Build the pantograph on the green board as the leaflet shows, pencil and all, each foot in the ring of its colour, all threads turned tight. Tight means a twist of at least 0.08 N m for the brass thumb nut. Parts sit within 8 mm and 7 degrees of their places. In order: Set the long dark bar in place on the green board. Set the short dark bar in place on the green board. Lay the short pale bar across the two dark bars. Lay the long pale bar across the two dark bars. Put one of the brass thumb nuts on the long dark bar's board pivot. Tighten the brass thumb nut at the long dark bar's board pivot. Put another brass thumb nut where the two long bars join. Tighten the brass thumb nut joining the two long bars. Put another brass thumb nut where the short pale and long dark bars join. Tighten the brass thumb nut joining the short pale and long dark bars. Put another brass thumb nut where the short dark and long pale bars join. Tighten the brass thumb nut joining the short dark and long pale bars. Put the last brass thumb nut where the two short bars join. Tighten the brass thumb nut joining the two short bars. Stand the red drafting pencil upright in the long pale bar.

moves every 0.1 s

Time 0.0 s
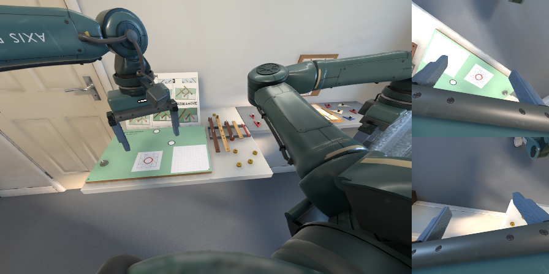C539 R606565327500600499412500452110e533525337 L462554320500600500412500452110e411500266 E471538

R500500500500500500460
R500500500500500500460 L492500496
R500500500500500500460 L480500489
R500500500500500500460 L465500481
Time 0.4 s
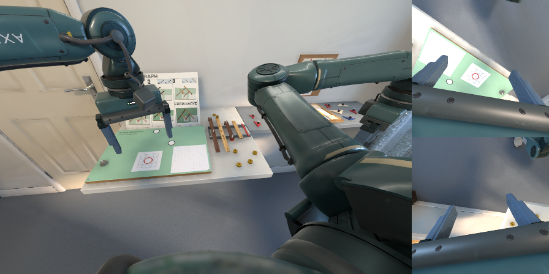C539 R606565327500600499412500452084e532525337 L457554317500600500412500452110e407500263 E471538

R499500500500500500460 L453500475
R500500500500500500460 L446500472e458501462
R500499500500500500465 L445500470
L445499470
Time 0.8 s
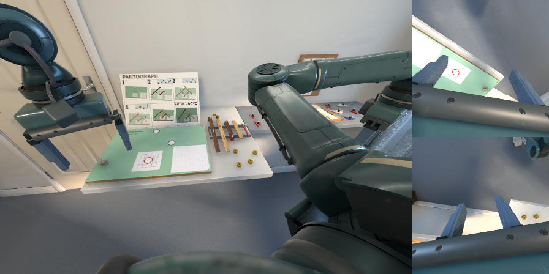C539 R606565327500600499412500452048e533525337 L434554304500600500412500452110e389501248 E471538

R500500500 L445499470
L444500470e471510454
L444500470e476510453
L445499470
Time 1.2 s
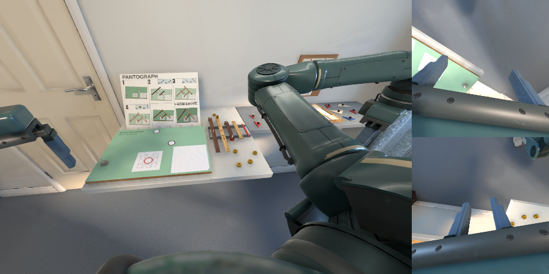C539 R606565327500600499412500452036e533525337 L412554293501600500412501452110e375506227 E471538

L445500471
L445500471
L444500471e491515459
L445500471
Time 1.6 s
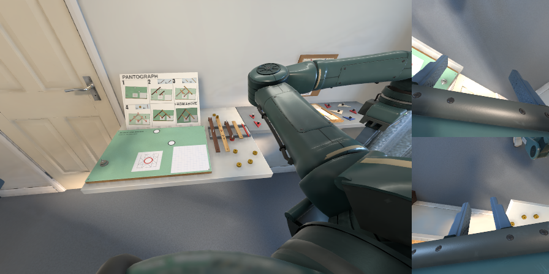C539 R606565327500600499412500452036e533525337 L385554278501600500412501452110e369514208 E471538

L447499471
L454500476
L465500482
L480500489
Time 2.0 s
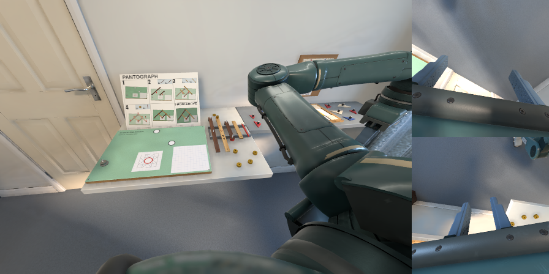C539 R606565327500600499412500452036e533525337 L368554268501600500412501452110e368520197 E471538

L492500496
hold
hold
hold
R500497500 L501497500e501494499
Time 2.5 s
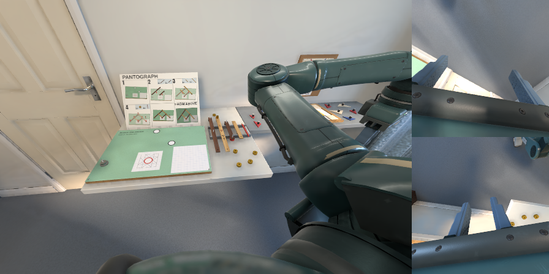C539 R606565327500600499412500452036e533525337 L367554267501600500412500452110e368521196 E471538

R500491500e500491500 L501490500e501488500
R500483500e500483500 L500482501e500483500
R500477500e500478500 L500477500e500479501
R500475500e500477500 L500475500e500477501
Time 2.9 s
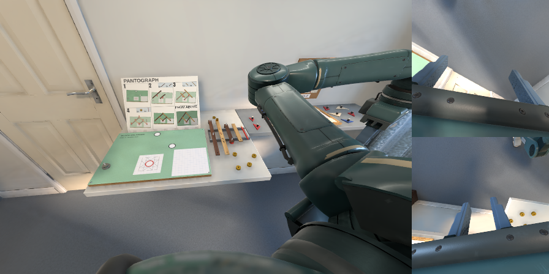C539 R606564327500600499412500452036e533523337 L367553268500600500412500452110e368518196 E471538

R500475500e500477500 L500475500e500477501
R500477500e500478500 L500478500e500478500
R500481500e500480500 L500482500e500480499
R500488500e499484500 L500487500e500483498
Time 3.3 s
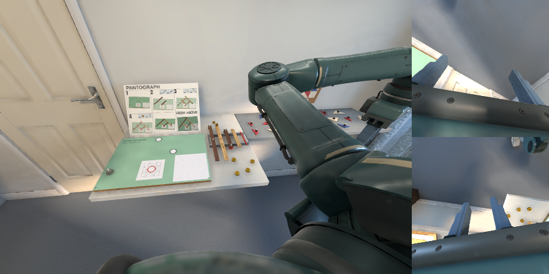C539 R606563327500600499412500452036e533524337 L367553268501600500412500452110e368519196 E471538

R500495500
hold
hold
hold
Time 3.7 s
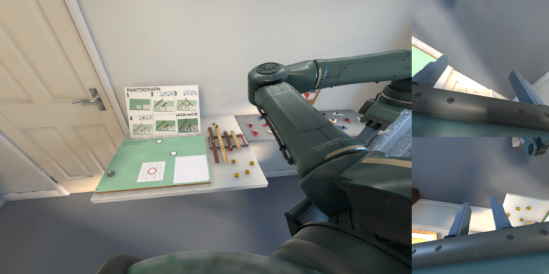C539 R606564327500600499412500452036e533525337 L367554268500600500412500452110e369519196 E471538

hold
B501501500
R500500500 B508505500
B520512501
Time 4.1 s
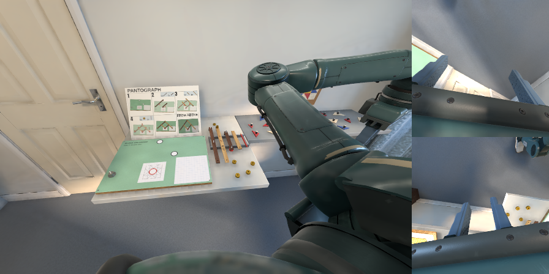C539 R606565327500600500412500452036e533525337 L367553268500600500412500452110e369519196 E471538

B532519502
B541525502
L498501501500500500500 B547529503
B551531503
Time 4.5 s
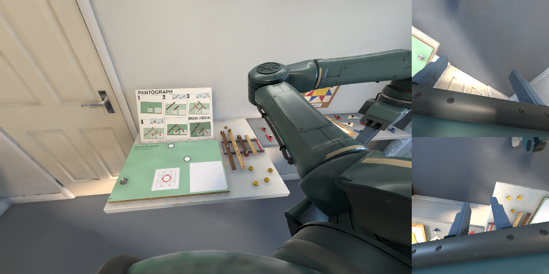C539 R606564327500600499412500452036e536524335 L367553268500600500412500452110e371519194 E471538

B551531503
B547529502
B540525502
B532519502
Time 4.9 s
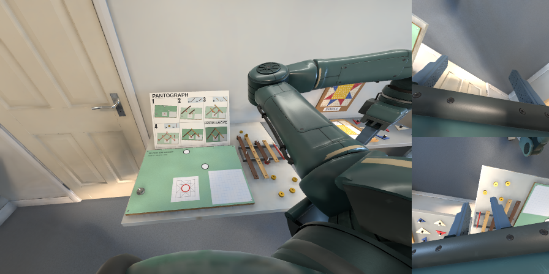C539 R606564327500600499412500452036e533524336 L367554268500600500412500452110e369519196 E471538

B521512501
B509505500
hold
hold
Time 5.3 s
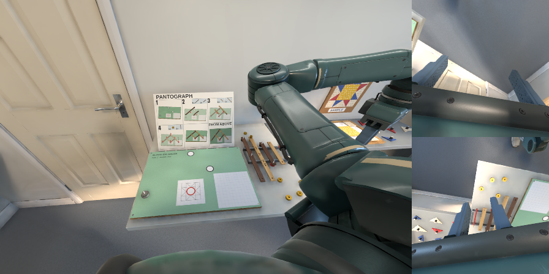C539 R606564327500600499412500452036e532525337 L367553268500600500412500452110e368519196 E471538

hold
hold
hold
hold
E499501
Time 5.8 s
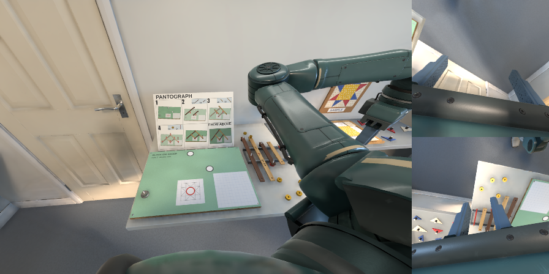C539 R606564327500600499412500452036e532525337 L367553268500600500412500452110e368519196 E471538

E492513
E482531
E474543
E478538
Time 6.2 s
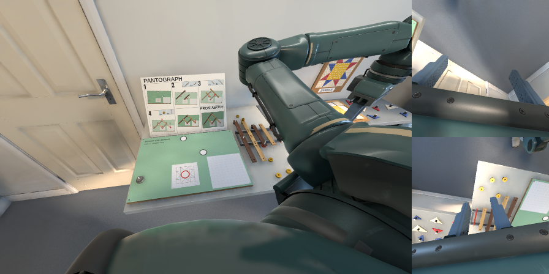C546 R598562337500600499416500446036e524522341 L364551260500600500416500446110e371517188 E467546

hold
hold
hold
hold
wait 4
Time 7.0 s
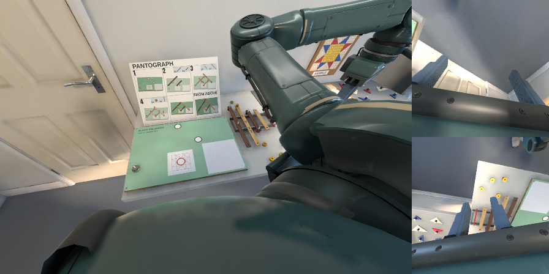C549 R595561341500600499418500443036e521521343 L363550256500600500418500443110e373516185 E465549

R501500499500499499500
R503499498500499498500
R505498498500498498500e502507502
R507497497500497497500e502508502
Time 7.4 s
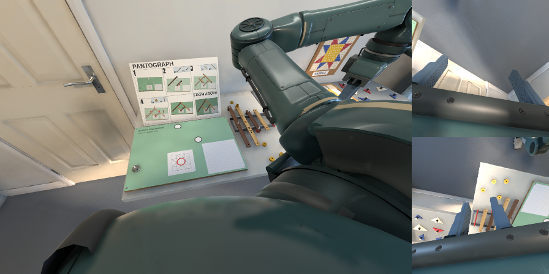C549 R596560340503600499419502441036e521522343 L363550256500600500418500443110e373516185 E465549

R509496496499496495500e503510502
R510495494499495494500e502511502
R511494494499495493500e503513502
R513492493499494492500e504515502
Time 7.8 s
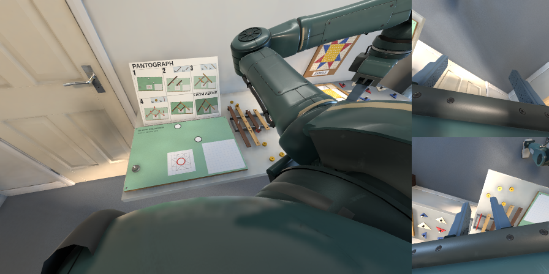C549 R601557338513599498424509435036e523526344 L363549256500600500418500443110e373515185 E465549

R514490493498492491500e506518502 Le500499500
R514488492498491489500e507519503
R515487492497490488500e507521501
R514485492495488487500e509524501 Le500500500
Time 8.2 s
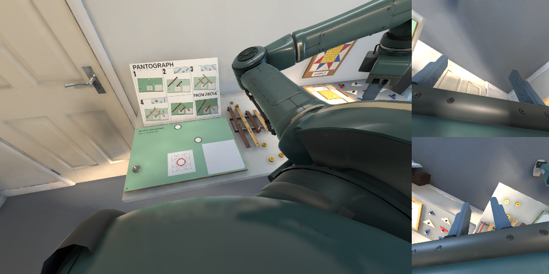C549 R606554335527596498435517426036e526536345 L363551256500600500418500443110e373516185 E465549

R514482493494487486500e511523500
R513479494493486485500e511526500
R512475495491484484500e514525498
R511474495489483483500e515527497
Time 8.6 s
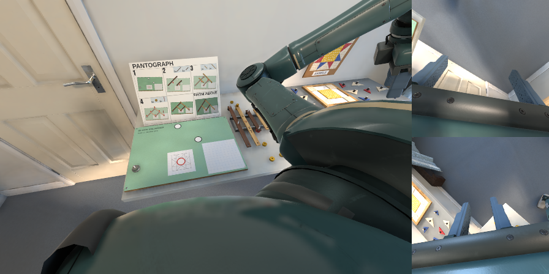C549 R612543332548587496457520412036e531546345 L363550256500600500418500443110e373516185 E465549

R508471497487482481500e516527495
R504469500485481480500e516529494
R500467503483480479500e518528493
R497467505479480478500e520528491
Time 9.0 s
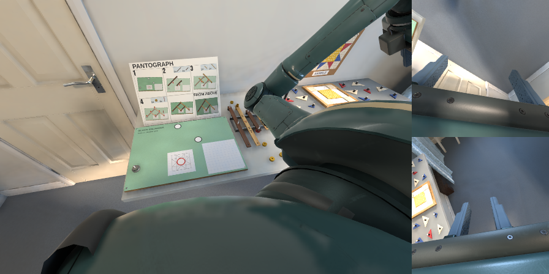C549 R614528332576565496493503400036e538558342 L363550256500600500418500443110e373515185 E465549

R492466508476479477500e522528489
R486467513473479476500e522526487
R480470517470479476500e524526485
R475473520466479475500e526524484
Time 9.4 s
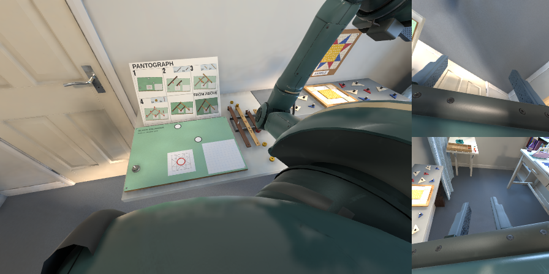C549 R606514338595532503517458411036e548570337 L363550256500600500418500443110e373516185 E465549

R469477524463480473500e528523482
R462483527462481471500e529521480
R456490528462484470500e530518478
R449497528465487468500e532515477
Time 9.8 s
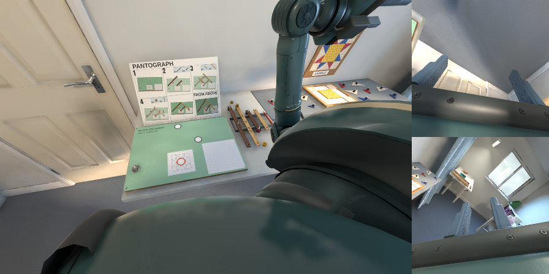C549 R588508350598495521505411454036e560579328 L363550256500600500418500443110e373516185 E465549

R444505526473490467500e532510478
R443512520485492470500e530506480
R445516512499492474500e526502484
R447518504511490477500e524498486
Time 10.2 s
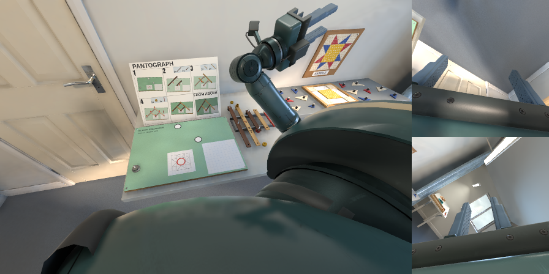C549 R567513357586463535473409469036e573582319 L363550256500600500418500443110e373516185 E465549

R448520498520485480500e522496488
R450522492525480482500e520493490
R452523485528476481500e520491492
R454522478530473478500e523486493
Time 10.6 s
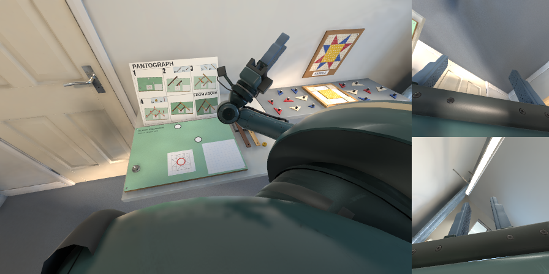C549 R542524353554424536463440429036e582579315 L363550256500600500418500443110e373516185 E465549

R458518471532471474500e525479496
R464513465534473470500
R468509462534478468500
R471507462535483466500
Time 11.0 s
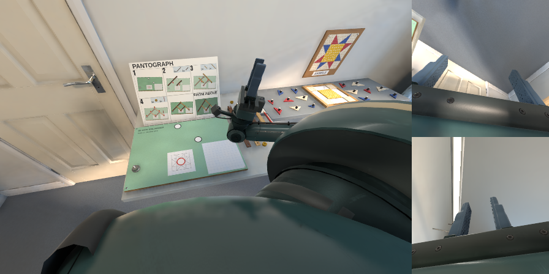C549 R528529340510401510478488403036e593568314 L363550256500600500418500443110e373516185 E465549

R474510463536488467500
R476515464538492469500
R479521467539496474500
R483526470539499479500
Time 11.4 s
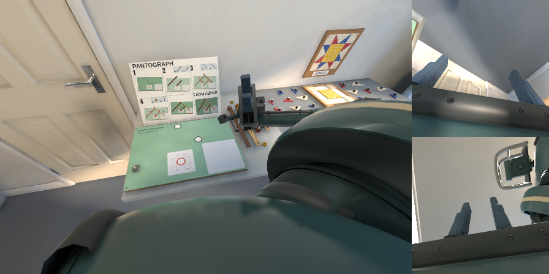C549 R517538323465421450501553415036e597555317 L363550256500600500418500443110e373516185 E465549

R487530474539500485500e498484508
R489532479540500491500e495488510
R490533485539499497500e492494511
R491533490537499500500e492496510
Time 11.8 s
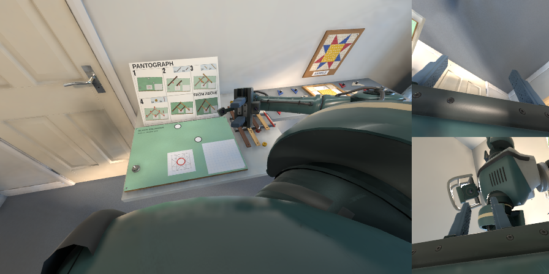C549 R513552315458465416509590458036e596550320 L363550256500600500418500443110e373516185 E465549

R493532496536498501500e492495510
R495533503535498501500e492493510
R495532510534497501500e492495509
R496531517534497500500e492494509
